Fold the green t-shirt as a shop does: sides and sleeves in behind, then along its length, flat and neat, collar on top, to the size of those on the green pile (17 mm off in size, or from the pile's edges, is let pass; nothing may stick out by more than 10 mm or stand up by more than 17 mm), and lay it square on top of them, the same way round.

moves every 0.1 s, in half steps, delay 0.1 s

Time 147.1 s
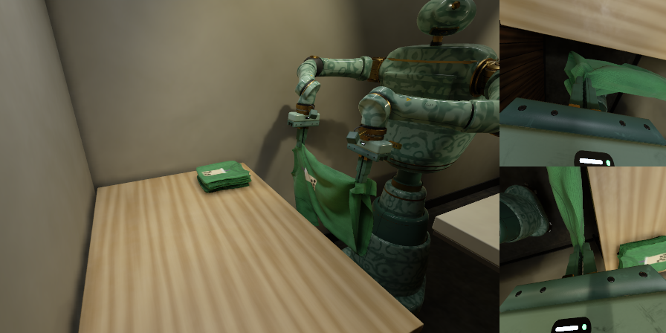C523 R550590498497600498407496463005e569520567 L580591424497600499462500593004e652538410

R498572501 L498574499502502499500
R498568501499500498500 L498570499502502499500
R499566502 L498564499501500498500
R499560502 L498558499
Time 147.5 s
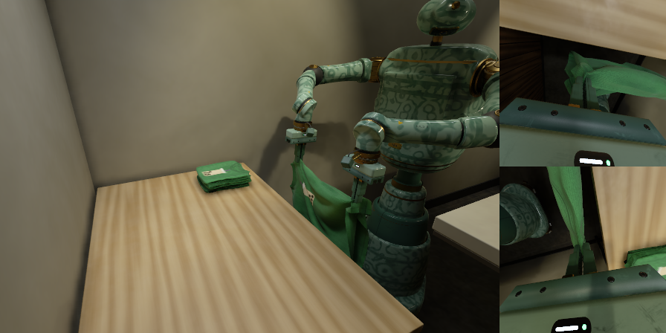C523 R549603498499600499407498463005e570527565 L580605423498600500463500593004e652544412

R499554502502500499500 L498554501
R500548500 L498548499500500500500
R500542500 L498542499
R500532500500500500500 L500532500
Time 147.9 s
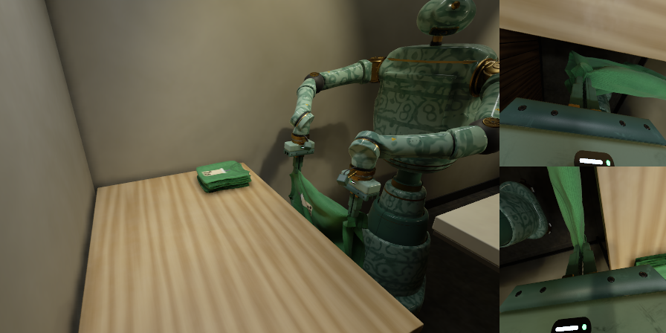C523 R549616498500600500407500463005e572535562 L579618423500600500463500593004e650551417

R499526502 L501524502500500500500
R501514502 L500512500
L502504499
hold
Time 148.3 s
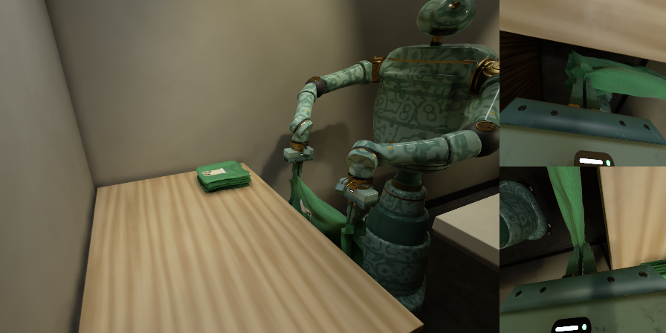C523 R549621498500600500407500463005e573538561 L579622423500600500463500593004e649552418

hold
hold
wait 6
B501500501
B503499501
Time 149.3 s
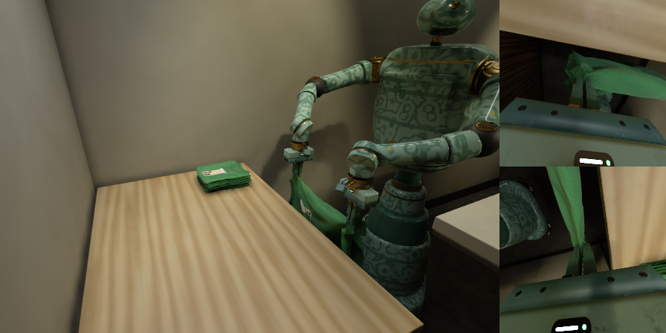C523 R549621498500600500407500463005e573538561 L579622423500600500463500593004e650552418

L500500500 B505499500
B507500500
B508500500
B509499500
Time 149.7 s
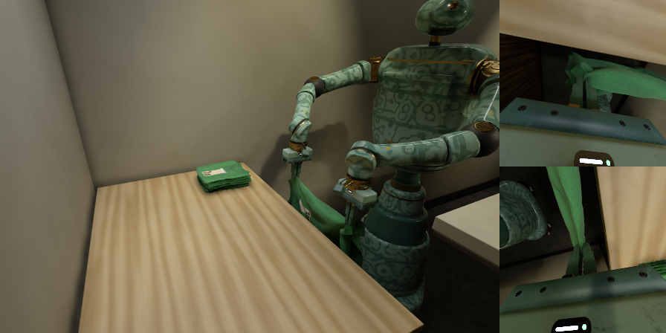C523 R546621497500600500407500463005e570538560 L577622422500600500463500593004e647552417

B510499500
B512499500
B513499500
B514499500
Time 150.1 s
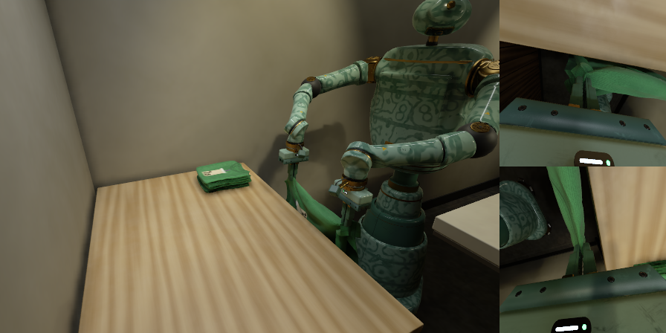C523 R543621496500600500407500463005e567538559 L573622421500600500463500593004e644552416

B515500500
B517499500
B518499500
B519499500
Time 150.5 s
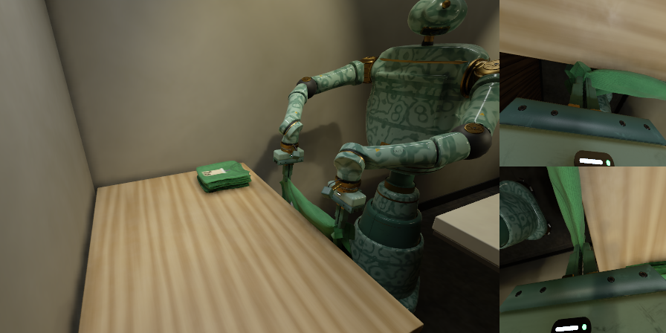C523 R537621494500600500407500463005e561538556 L568622418500600500463500593004e638552414

B520499500
B521499500
B521499500
B522498500
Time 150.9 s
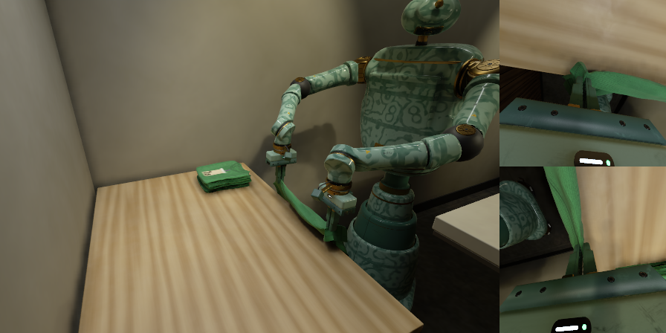C523 R529621490500600500407500463005e552538552 L559622415500600500463500593004e629552410

B523498500
B524498500
B525499500
B525499500
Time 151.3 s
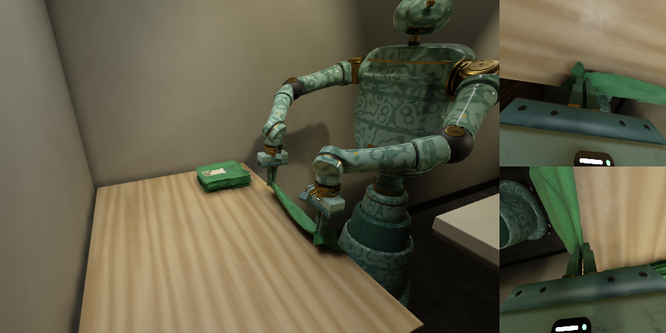C523 R520621487500600500407500463005e542538549 L550622411500600500463500593004e619552406

B526499500
B526498500
B527498500
B527498500
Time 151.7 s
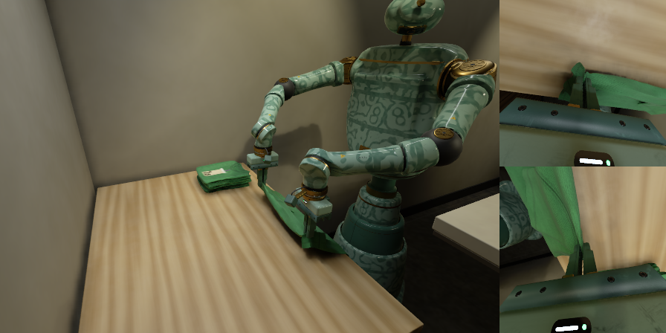C523 R511621483500600500407500463005e535538545 L541622408500600500463500593004e612552403

B527498500
B527498500
B527499500
B527499500
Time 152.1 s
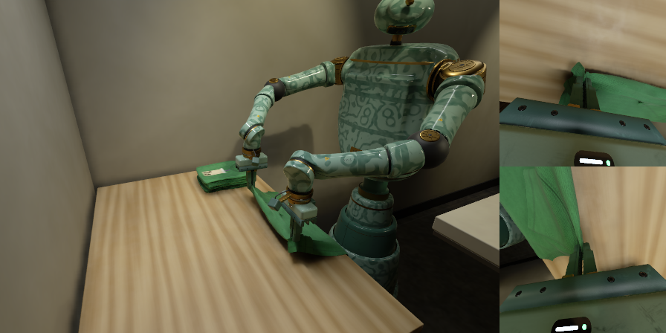C523 R499621478500600500407500463005e522538540 L529622403500600500463500593004e599552398

B527498500
B527498500
B527498500
B527498500
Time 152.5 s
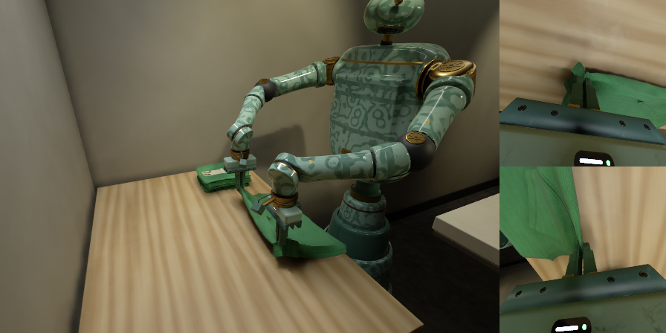C523 R490621474500600500407500463005e514538537 L520622399500600500463500593004e591552395

B526499500
B525499500
B525498500
B525498500
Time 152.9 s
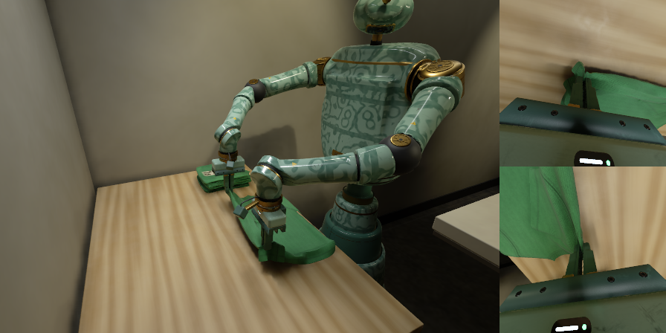C523 R480621470500600500407500463005e504538533 L510623395500600500463500593004e581552391

B524499500
B523499500
B522499501
B522498500
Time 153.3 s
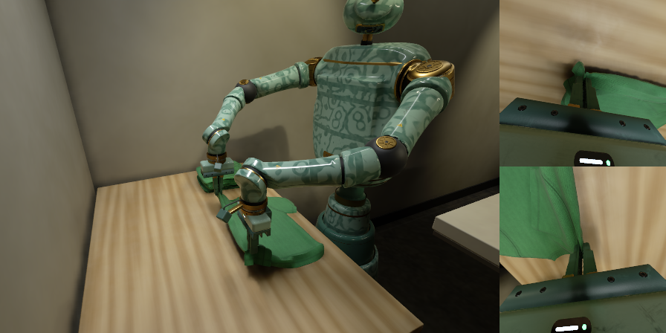C523 R470621467500600500407500463005e495538529 L501623391500600500463500593004e572552387

B521498500
B520499500
B519499500
B518499500
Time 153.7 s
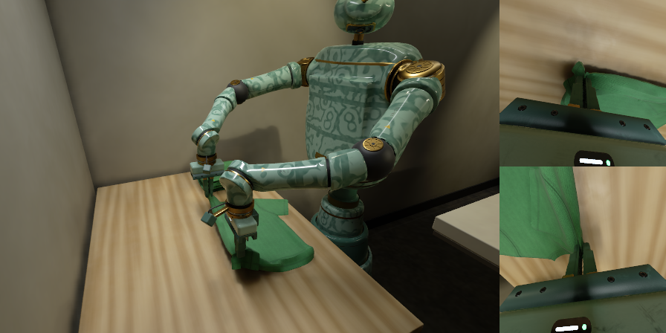C523 R461621463500600500407500463005e485538525 L492622388500600500463500593004e562552383

B516499500
B515499500
B514499500
B513499500
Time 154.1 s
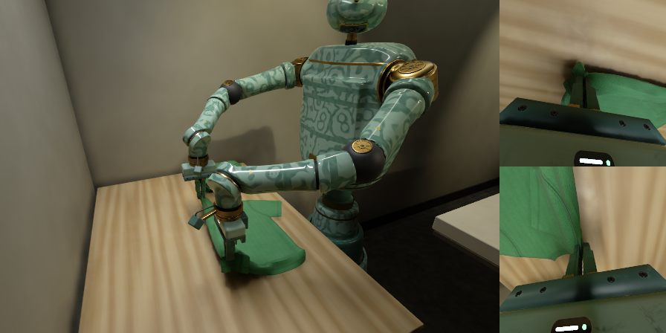C523 R456621461500600500407500463005e480538523 L486622385500600500463500593004e557552381

B512499500
B511500500
B509500500
B508499500
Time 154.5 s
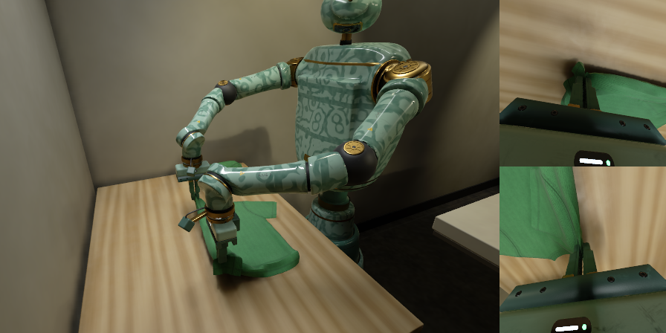C523 R451621459500600500407500463005e474538521 L481622383500600500463500593004e551552379

B507499500
B505500500
B503500500
B502500500
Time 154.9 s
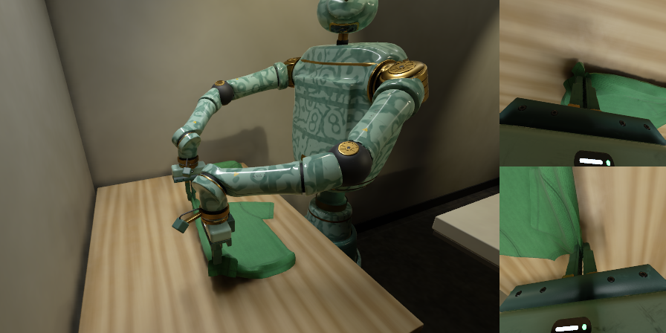C523 R448621458500600500407500463005e473538520 L479622382500600500463500593004e550552378

hold
hold
hold
hold
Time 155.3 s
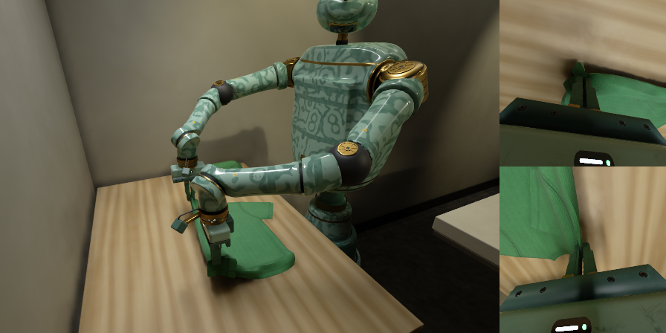C523 R448621457500600500407500463005e472538520 L478622382500600500463500593004e549552378

R500502500 L500502500
R498508501 L500506500
R496512499501500498500 L498510501
R494514500 L498514501
R491518498501500498500 L498516499
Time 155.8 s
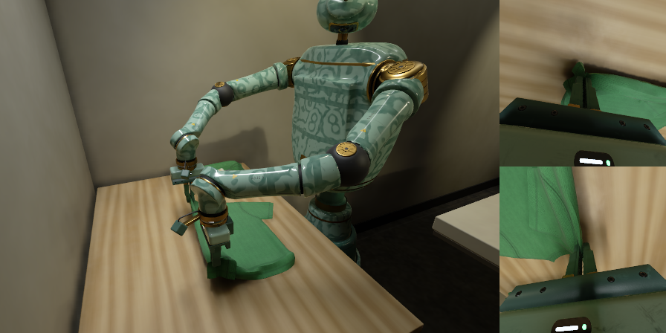C523 R447623457501600501407501463005e473539519 L478624382500600500463500593004e549553378

R491520498501500498500 L498518499
R491522498501500496500 L498518499
R491522498 L498520499
R491522498501500498500 L498520499
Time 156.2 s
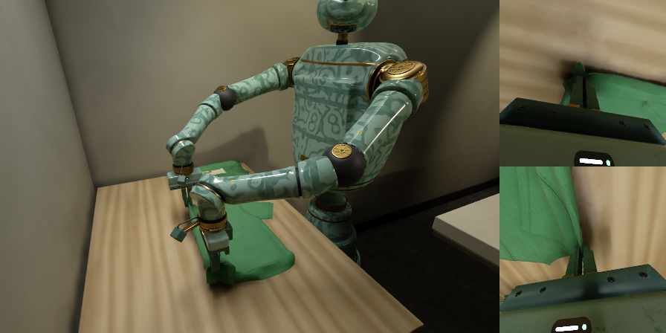C523 R445628457504600502407504463005e476543514 L477629382500600500463500593004e547555381

R491520498501500498500 L498520499
R491520498 L498516499
R493518498499500498500 L498514499
R494512500 L498512501
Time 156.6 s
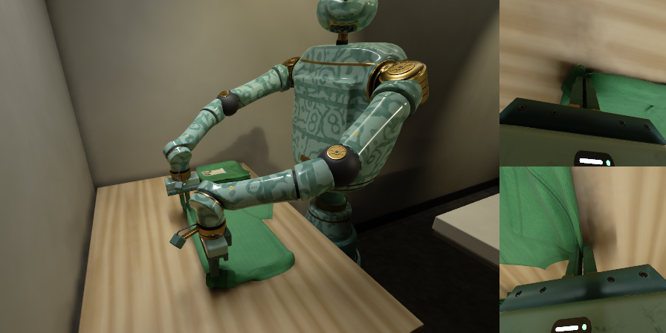C523 R444632456505600502407506463005e478546510 L477632381500600500463500593004e546556383

R496510501502500499500 L498508501
L500504500
hold
hold
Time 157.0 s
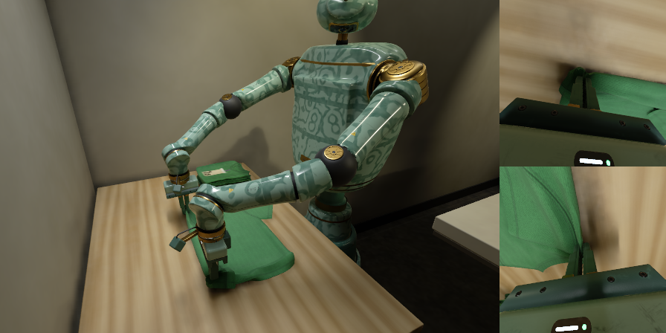C523 R443634456506600503407507463005e481548506 L477634381500600500463500593004e545557385

hold
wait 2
R499498498
hold
hold
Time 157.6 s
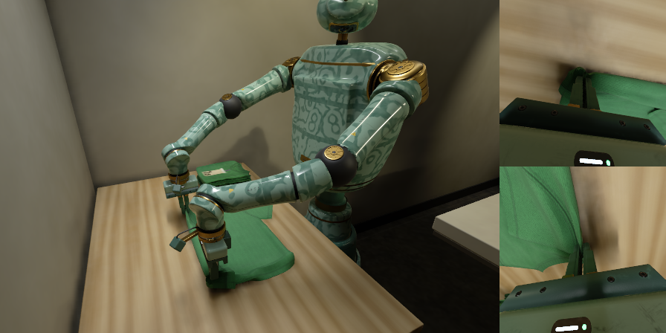C523 R443634456506600503407507463005e481548506 L476634381500600500463500593004e545557385

hold
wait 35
R501498502500500500516 L500498500500500500517
R498498501 L501498496
R498498501498500501517 L502498493500502500521
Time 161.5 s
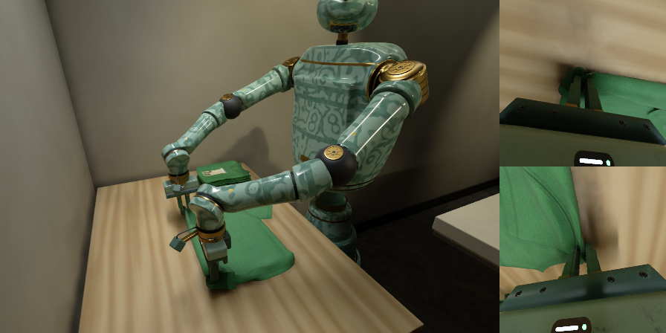C523 R443634456506600503407507463021e481548505 L476634381500600500463500593020e545556385

R499496498 L506498490
R498496501500500500510 L506498490500500500510
R498496501500500500500 L504498491
R500496500500500500510 L504498491500500500509
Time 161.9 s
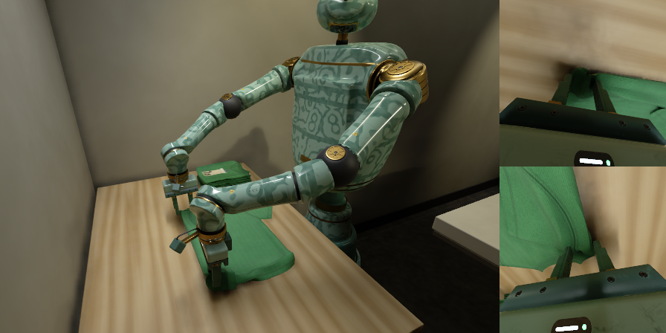C523 R442633456506600502407507463040e481548505 L477634379500600500464500593040e546556384

R498496499499500502500 L504496491
R498494501 L504494491
R500486500 L503486495
R502476501 L502476499
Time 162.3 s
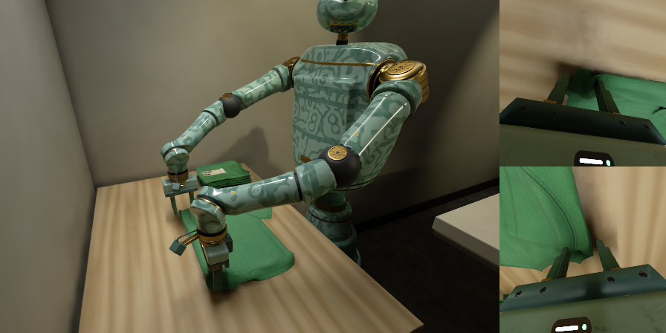C523 R442632456505600502407505463050e480547506 L478633377500600500464500593049e547556383

R506468500 L502466501
R507460502 L503462503
R511454501 L503456505
R515450500 L504452507499498498500
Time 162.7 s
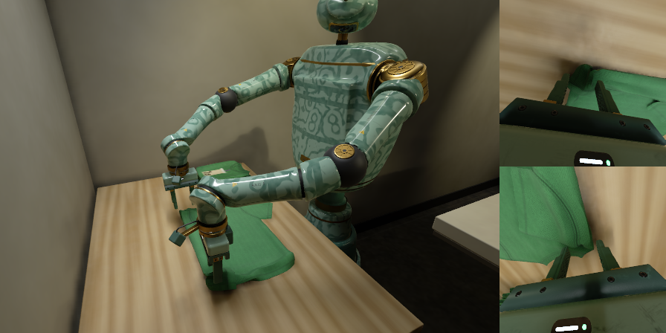C523 R443624456505600502407505463050e476541512 L478625378500600500464500593049e549553379

R520448499500504500500 L506448509499492498500
R525446500500506500500 L507448511500486500500
R529444499500508500500 L509446512500480500500
R532444498498510501500 L510446514500476500500
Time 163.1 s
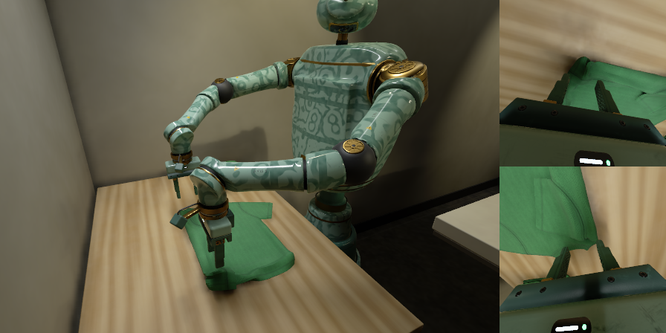C523 R447615456504600502406504466050e473535516 L479616379500600500457500590049e550550376

R536446497498510501500 L512450515501472498500
R539450498500510500500 L513450517501472498500
R543454497500510500500 L513454517502472499500e506470482
R545458497500512500500 L515458517500470500500
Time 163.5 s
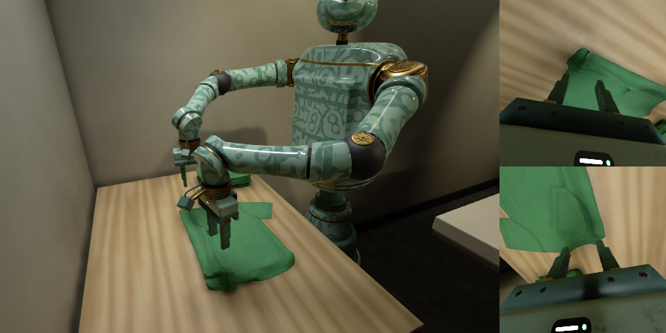C523 R454604455503600501404503473050e470528522 L481605383500600500440500580049e552546372

R543464497501512502500 L517462516500470500500
R543468497501510502500 L517466516500472500500
R541474498498510501500 L516472514502472499500
R537478499498510501500 L518476512501474498500
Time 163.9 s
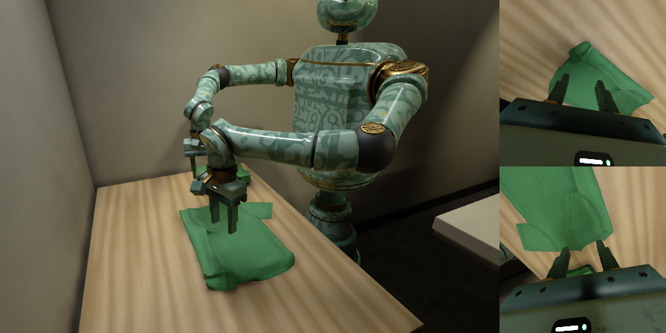C523 R463597455501600500402501480050e469523524 L484597386499600499425500566049e554540368

R533484500500510500500 L517480510499476498500
R531488500500508500500 L515484509500480500500
R527492499500506500500 L512488507502484499500
R521494501501504502500 L510490506502486499500
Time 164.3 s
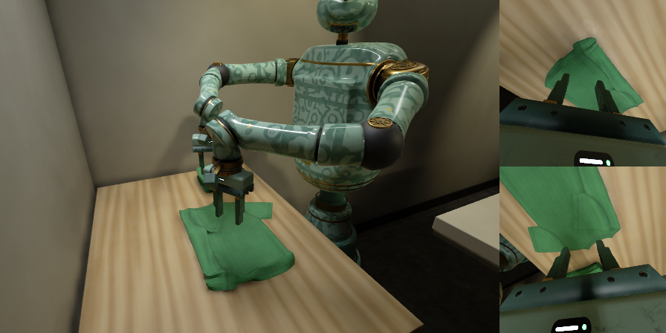C523 R470593455501600500401501487050e469521526 L488594388500600500414500551049e556537366

R512496499 L507494502
hold
hold
hold
R514506505500502500500 L508506506500494500500
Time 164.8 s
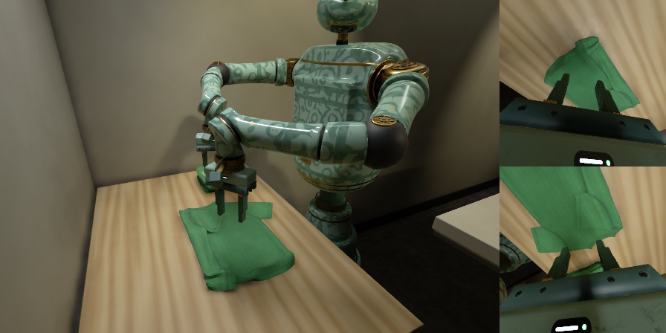C523 R472593454500600500401500488050e469521525 L488593388500600500412500548049e557537365

R529512509500504500497 L515514511500488500500
R540518512500504500500 L522520515500482500500
R545522513499504498500 L527522516500480500497
R552526516499506498500 L532526519500478500500
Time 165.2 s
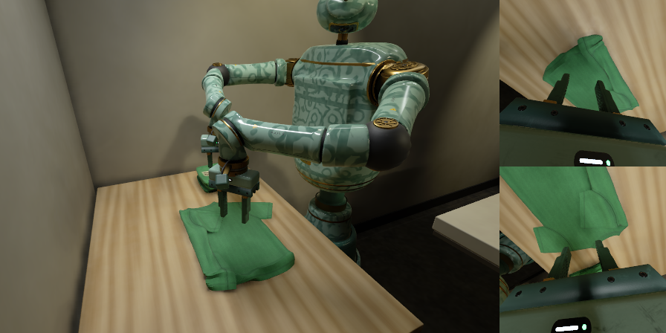C523 R477596456500600500400500491047e469523527 L491596391500600500408500540049e559538364

R556530516500508500500 L534530520500474500500
R560532517500508500500 L537532523500472500500
R561536519500506500497 L540536525500470500496
R561536519500506500500 L542538526500468500500
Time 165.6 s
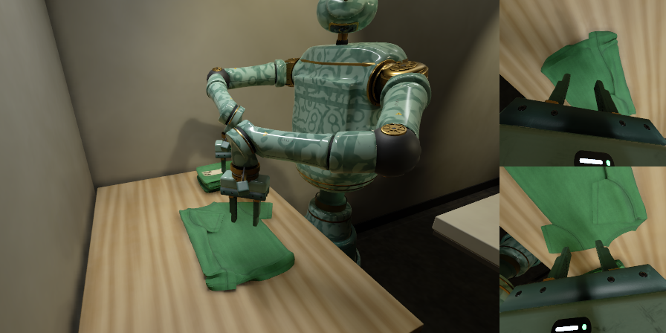C523 R489602460500600500400500496044e469528527 L499603395500600500402500522042e563541363

R560538517499508498500 L542538528502466499500
R558538516499508498500 L544538528502468499500
R553540515502508499497 L544540528500468500497
R549538514502508499500 L542538526500468500500
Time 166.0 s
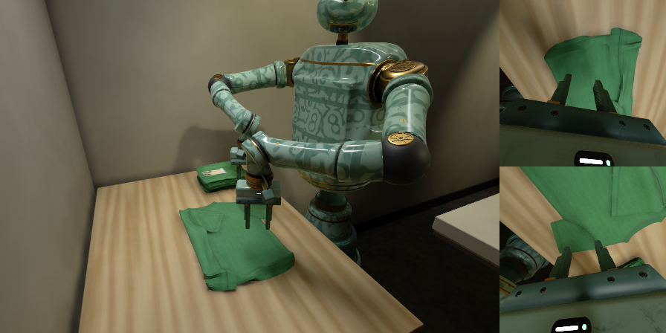C523 R499609463500600499400500501044e470533526 L506610400500600500400500501042e567544362

R545538515500508500500 L540536527502468499500
R538534513500508500500 L537534523502470499500
R534532510500506500500 L537532523499474498497
R529530509500506500500 L532528519499476498500
